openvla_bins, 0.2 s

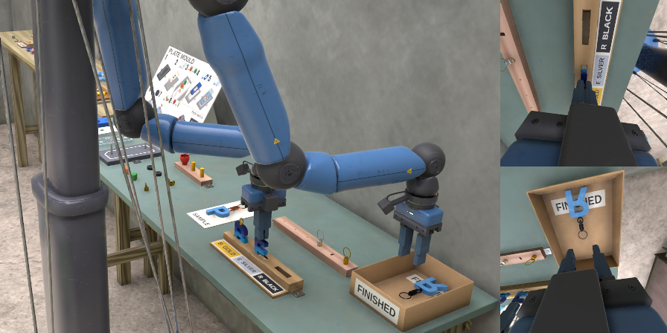R 354 192 1511, -4 92 39, 56 34 -76, 34. L 27 158 1643, -5 92 39, -91 12 -41, 3. Base. Camera 860, 5 -92 -38

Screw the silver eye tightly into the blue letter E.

128 128 128 128 128 128 92 128 128 128 128 127 128 38 128 128 128
